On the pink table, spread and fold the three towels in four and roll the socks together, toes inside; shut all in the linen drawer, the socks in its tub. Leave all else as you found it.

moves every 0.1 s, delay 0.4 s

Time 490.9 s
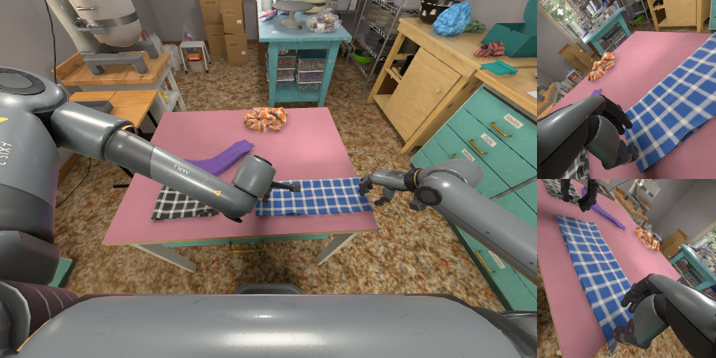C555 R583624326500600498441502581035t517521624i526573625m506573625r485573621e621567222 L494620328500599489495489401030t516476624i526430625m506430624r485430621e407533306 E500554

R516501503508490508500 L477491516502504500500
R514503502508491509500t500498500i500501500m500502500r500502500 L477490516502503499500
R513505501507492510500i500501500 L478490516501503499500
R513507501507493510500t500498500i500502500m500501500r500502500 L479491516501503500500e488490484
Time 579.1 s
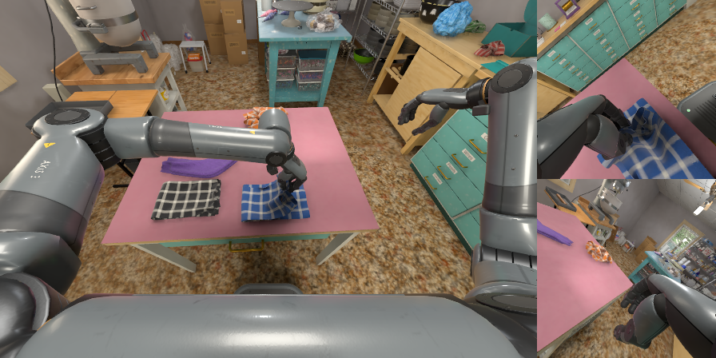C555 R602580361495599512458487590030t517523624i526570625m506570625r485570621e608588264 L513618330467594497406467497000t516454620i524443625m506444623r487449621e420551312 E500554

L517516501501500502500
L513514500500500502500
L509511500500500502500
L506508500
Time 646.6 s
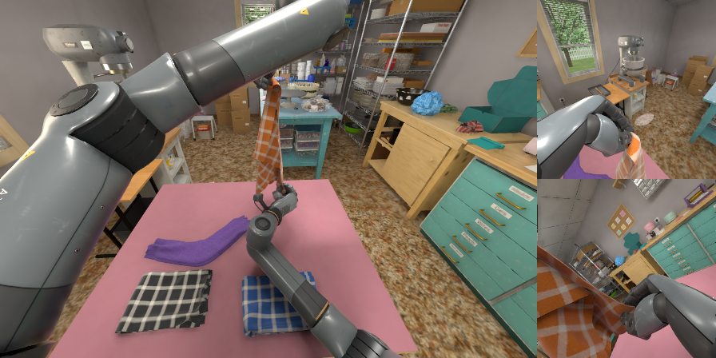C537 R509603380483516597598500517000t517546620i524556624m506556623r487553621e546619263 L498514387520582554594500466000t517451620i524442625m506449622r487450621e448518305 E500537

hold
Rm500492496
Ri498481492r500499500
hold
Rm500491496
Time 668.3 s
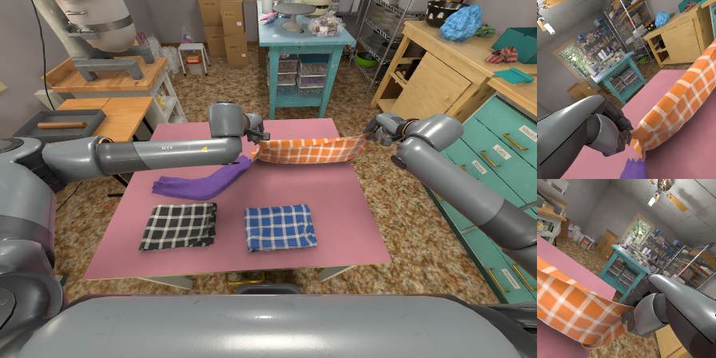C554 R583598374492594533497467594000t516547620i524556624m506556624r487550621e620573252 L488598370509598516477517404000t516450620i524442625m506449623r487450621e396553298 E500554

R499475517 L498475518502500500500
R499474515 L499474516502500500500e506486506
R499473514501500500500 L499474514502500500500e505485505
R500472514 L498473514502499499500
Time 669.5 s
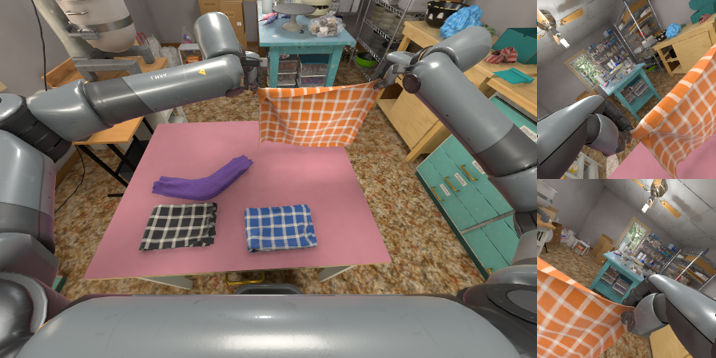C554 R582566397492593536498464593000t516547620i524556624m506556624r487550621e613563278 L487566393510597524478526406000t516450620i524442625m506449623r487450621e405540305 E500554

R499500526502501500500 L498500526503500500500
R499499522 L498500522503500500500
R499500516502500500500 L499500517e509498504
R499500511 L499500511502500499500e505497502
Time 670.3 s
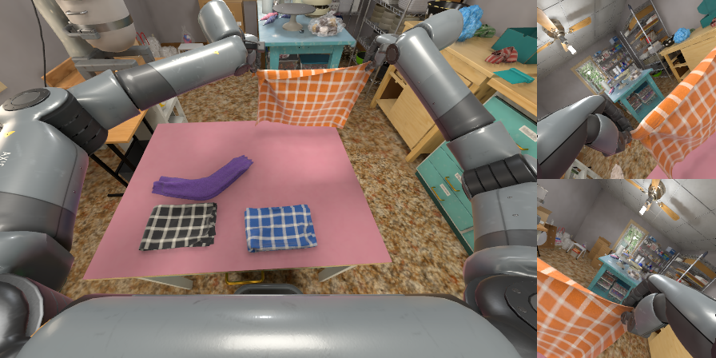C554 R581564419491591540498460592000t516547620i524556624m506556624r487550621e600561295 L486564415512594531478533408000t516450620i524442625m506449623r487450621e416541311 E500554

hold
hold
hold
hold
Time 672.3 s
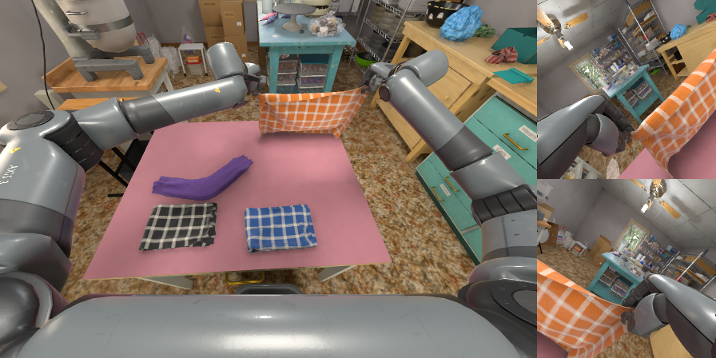C554 R582581407491592539498461592000t516547620i524556624m506556624r487550621e608571281 L487581403511595528479530407000t516450620i524442625m506449623r487450621e407550306 E500554

R500513480499500500500 L500513480498500500500
R500514480 L500514480497500500500
R500514481499500500500 L501513481497500501500
R500514481 L500514481497500501500
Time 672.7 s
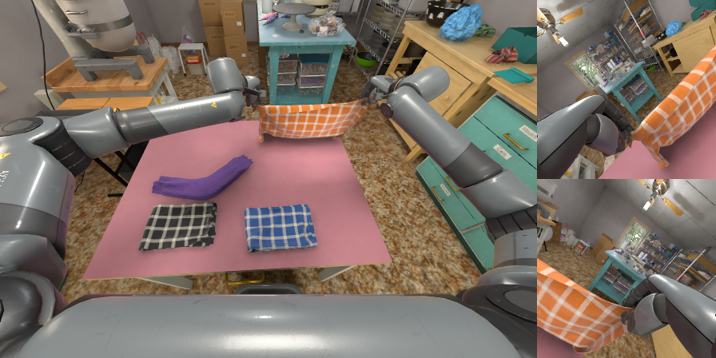C554 R582587399492593536498463593000t516547620i524556624m506556624r487550621e612573273 L487587395510596525478526406000t516450620i524442625m506449623r487450621e403551304 E500554

R501514481499500500500 L500514480
R500514480 L500513480498500500500
R499514480499499500500 L500514481497500501500
R500513481 L500514481497500501500e496502496
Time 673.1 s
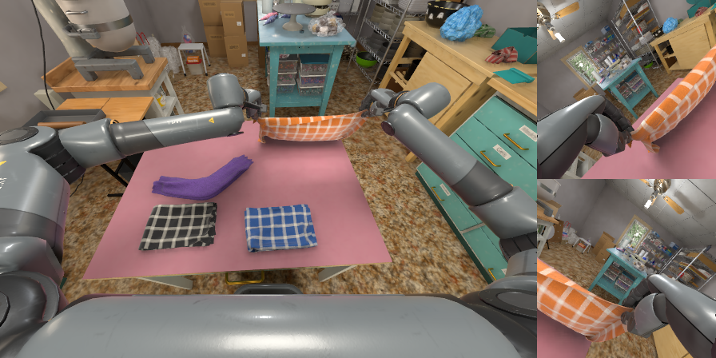C554 R582593390491593535498464593000t516547620i524556624m506556624r487550621e615575264 L487593386509597521478523405000t516450620i524442625m506449623r487450621e400554301 E500554

R500514481499500500500 L501514480e495502495
R500515480 L501513481498501500500
R500514480 L500515480497501501500
R500514481 L500514480
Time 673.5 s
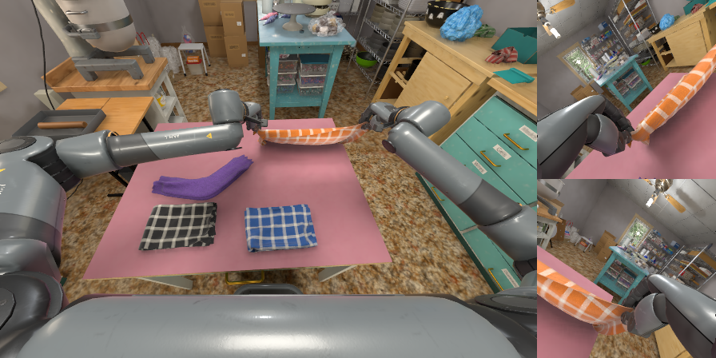C554 R582600381491593535497465594000t516547620i524556624m506556624r487550621e617576256 L487600377509598518478519405000t516450620i524442625m506449623r487450621e398556299 E500554

R500514481 L500513481499500500500
R500515480 L500513481499500500500
R500514480 L500514480498500500500
R500514480 L500514480
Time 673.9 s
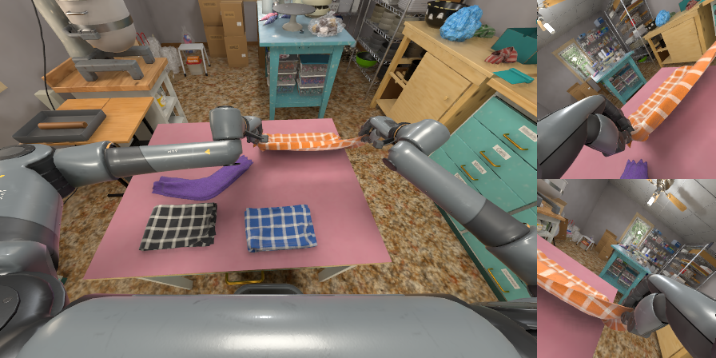C554 R582606372491594534498466594000t516547620i524556624m506556624r487550621e618578247 L487606368508599515477516404000t516450620i524442625m506449623r487450621e395559296 E500554

R500514481 L500515481499500501500
R500516481e499501482 L501515481499500501500e497505496
R500517482e498502482 L501516482498500500500
R500517482 L500516482498500500500
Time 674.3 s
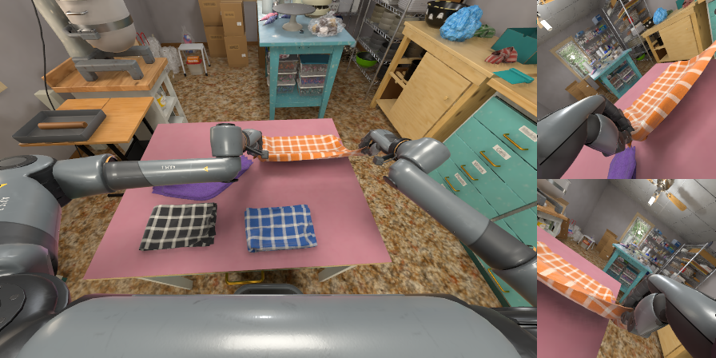C554 R582613364491594534498466594000t516547620i524556624m506556624r487550621e617581238 L487613360508599513477515404000t516450620i524442625m506449623r487450621e393562293 E500554

R499517482501500500500 L500517483497500501500
R499518485502500499500 L500519485
R500521488502500500500 L500520488498501500500
R500521491503500500500 L500519492
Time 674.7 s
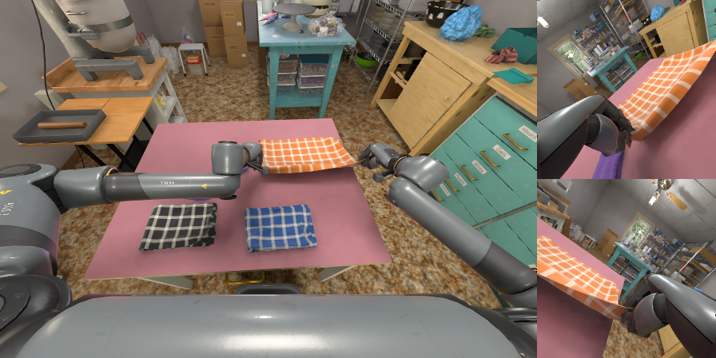C554 R582620355491594534498466594000t516547620i524556624m506556624r487550621e616582230 L487619351507599511477513404000t516450620i524442625m506449623r487450621e392565291 E500554

R500519495503500500500 L500518496
R500514498502500500500 L500514498
R500510499 L500510499
R499506499501500500500
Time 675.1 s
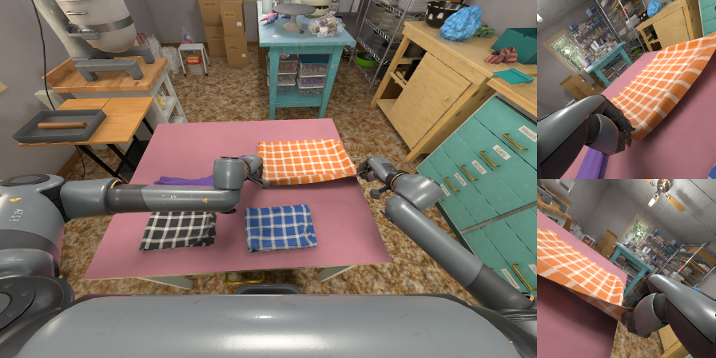C554 R582628349492593537498463593000t516547620i524556624m506556624r487550621e610589222 L487628345507599508476510403000t516450620i524442625m506449623r487450621e392570289 E500554

L500501500
hold
hold
hold
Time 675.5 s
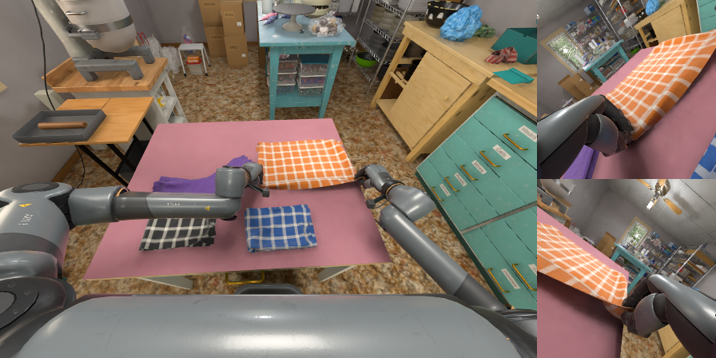C554 R582634349492591540498460592000t516547620i524556624m506556624r487550621e607592220 L487633344507599508476509403000t516450620i524442625m506449623r487450621e393572288 E500554

R501495503499499500500 L500496503501500501500
R501490507499499499500 L500491506e501492506
R500485511498499498500 L500485510501501502500
R499481514498499497500 L500482513502502502500
R500477517498499497500 L500479516502503502500
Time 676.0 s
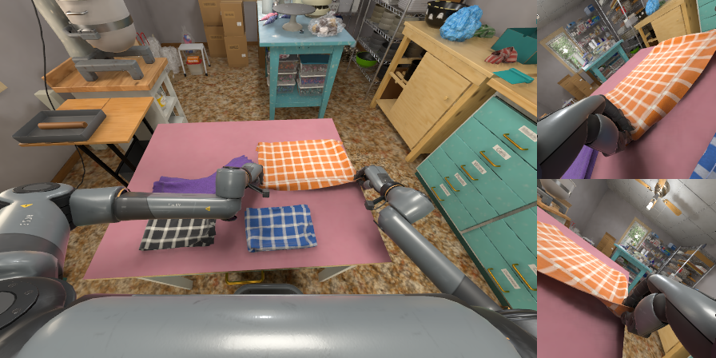C554 R582634349492591540498460592000t516547620i524556624m506556624r487550621e608591221 L487633345507599508476510403000t516450620i524442625m506449623r487450621e393572289 E500554

R500476518497498497500 L500476518502503503500
R500475519498498497500 L500475519502503502500
R500475519498498498500 L500477519502503501500
R500476519499498499500 L499477519501503501500
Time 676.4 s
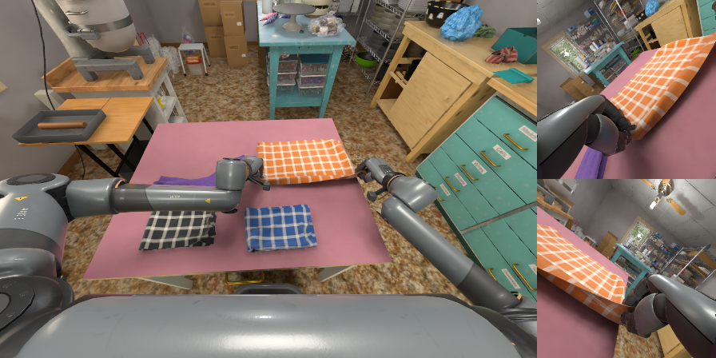C554 R582627354494593537495463593000t516547620i524556624m506556624r487550621e613586229 L487626349504599511474511404000t516450620i524442625m506449623r487450621e393567292 E500554

R500476520499497499500 L499477519501503501500e502482507
R500476520499497499500 L499477520501503500500
R500477520500497500500 L499477521501504500500
R500478521500497500500 L499478520500504500500
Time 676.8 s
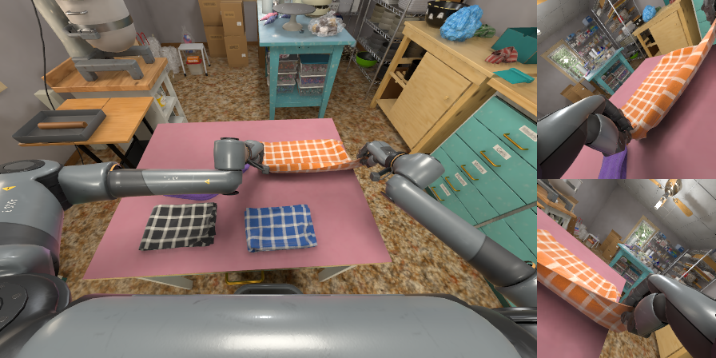C554 R582616362496594534491466594000t516547620i524556624m506556624r487550621e618578240 L487616358502599513469513406000t516450620i524442625m506449623r487450621e394561295 E500554

R500477521499497500500 L499478521501504499500
R500477521499496500500 L498478521501504499500
R499478521499496500500 L498478521501504500500
R499477521499497500500 L498477521501504499500
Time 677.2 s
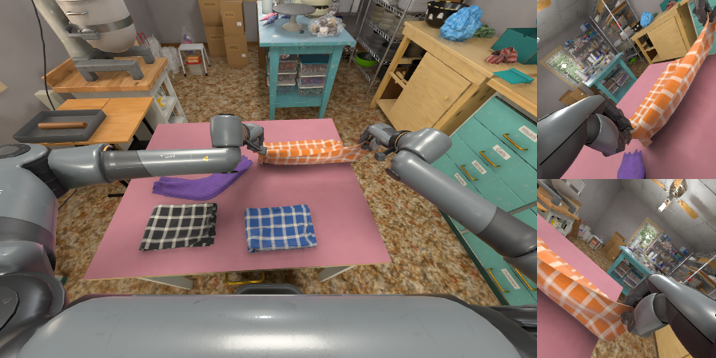C554 R582606371495594533486467593000t516547620i524556624m506556624r487550621e620571250 L487606367502599514464514408000t516450620i524442625m506449623r487450621e395554297 E500554

R499477520500497500500 L498478520501505499500
R499477519500497500500 L498478520501505499500
R499477519499497500500 L498476519501504500500
R499475518499497500500 L498475517501503500500e505485505
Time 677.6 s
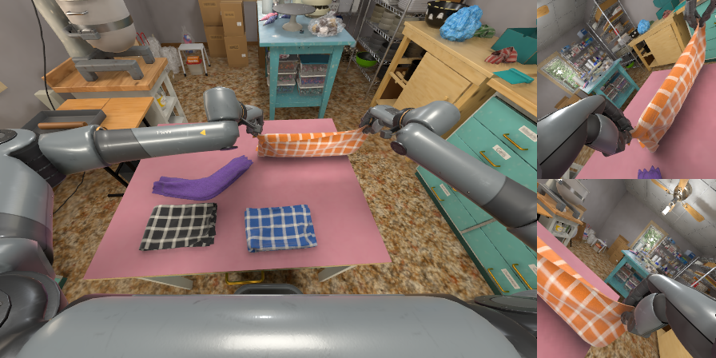C554 R581597380494595530481469593000t516547620i524556624m506556624r487550621e620566260 L486596376504599515459515410000t516450620i524442625m506449623r487450621e397549299 E500554

R499474516500497500500 L498475516501504499500e504486503
R499474515500497500500e496495509 L498474515501504499500e505487504
R499473514500497500500e493491519 L498473514501503500500
R499473515499497500500e492489519 L498473515501503500500
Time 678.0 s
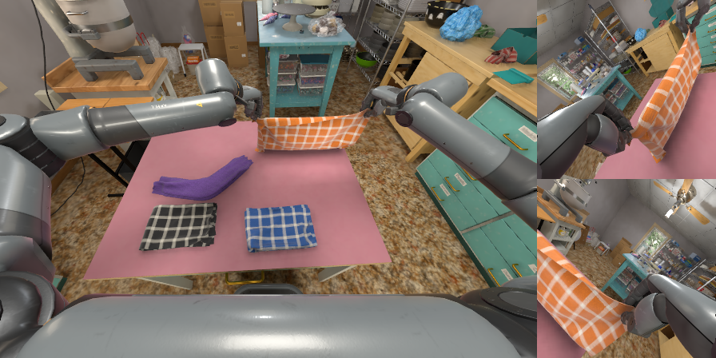C554 R581586389493595529476470592000t516547620i524556624m506556624r487550621e618562269 L486586385506599516453517413000t516450620i524442625m506449623r487450621e399544301 E500554

R498473516499498500500 L497474516501504499500i498522490
R497477518500497500500 L496477518501504499500
R497480521500497500500 L496480521501505499500
R497486524500497500500 L496486525502505499500
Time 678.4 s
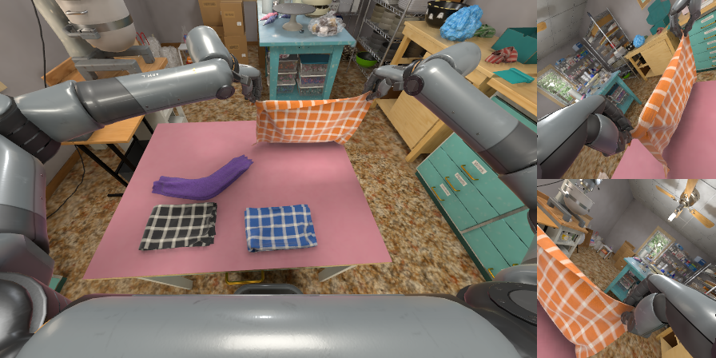C554 R580574396491595528472470591000t516547620i524556624m506556624r487550621e615558277 L485574392507598517448518416000t516450620i524442625m506449623r487450621e402538303 E500554

R496492528500496500500 L495493528502505499500
R496497529501496499500 L495496529502505499500
R496498529501497500500 L494497529502505499500
R496498526501498500500 L494498526502504499500
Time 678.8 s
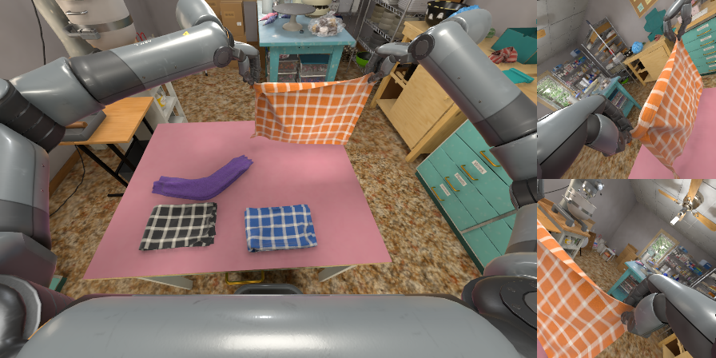C554 R579564405490596527468471590000t516547620i524556624m506556624r487550621e608554288 L484564401510598518443520421000t516450620i524442625m506449623r487450621e407535306 E500554

R497499522501498500500 L495499522503503499500
R498500516 L496500517502502499500
R498499511501499500500 L497499511501502499500
R499499505 L499499505
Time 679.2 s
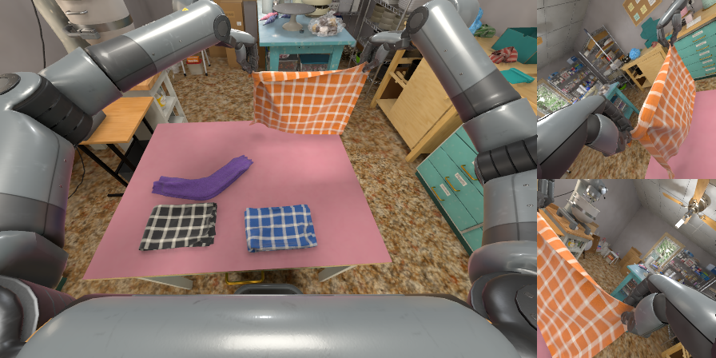C554 R577563417488596527463471588000t516547620i524556624m506556624r487550621e596551300 L482563413513597519437523426000t516450620i524442625m506449623r487450621e417537311 E500554

R500499501501500500500
hold
hold
hold
